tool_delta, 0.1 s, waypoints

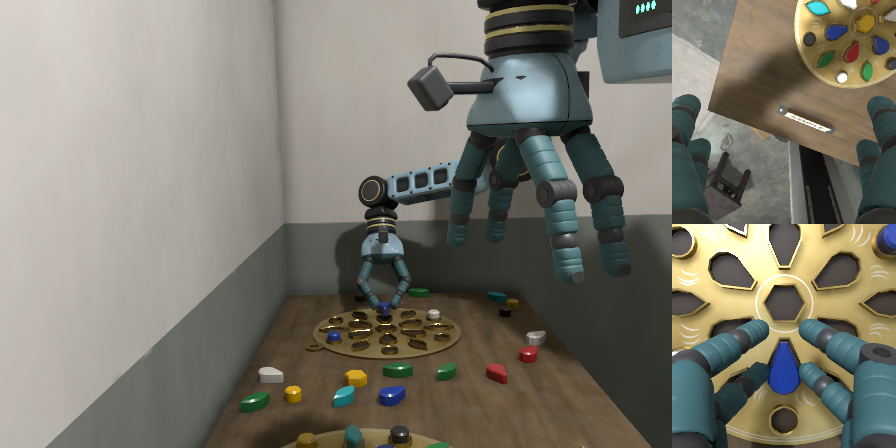R 83 328 1097, -1 90 -43, -100 0 2, 20, tips 19 -18 131, 19 18 131, -19 19 131, -19 -19 131. L 137 85 422, 0 100 0, -33 0 94, 112, tips 19 66 131, 19 -66 131, -19 -66 131, -19 66 131. Base. Camera 374, -1 15 99, 100 4 0

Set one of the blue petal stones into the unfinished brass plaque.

R496500507500500501501t500500500i500500500m500491497r500510497 L500499500500500500500 B500500500
